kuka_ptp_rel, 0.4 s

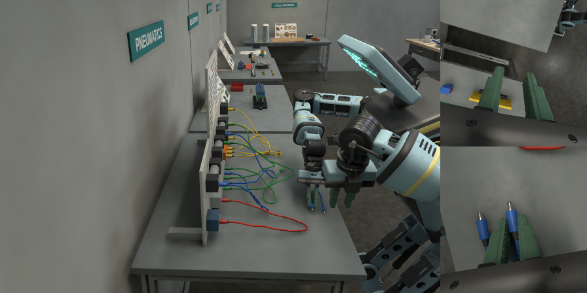R joints 120 25 -110 120 75 -43 16, 389 33 25, 5 51 -86, 99 -10 0, 12. L joints 153 78 -99 103 117 -106 -55, 409 413 276, 2 -25 -97, -100 -5 0, 26. Torso joints 409. Base. Camera 655 1172 761, 6 -91 -40, -100 -6 -2

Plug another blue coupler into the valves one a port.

R: PTP_REL {A1 9.17, A2 -0.21, A3 6.87, A4 2.38, A5 2.28, A6 -8.89, A7 20.58}
R: GRIP(0.0)
L: PTP_REL {A1 0.98, A2 -0.32, A3 0.65, A4 -0.48, A5 0.44, A6 -0.93, A7 0.29}
SET_torso({t1 -6.4})
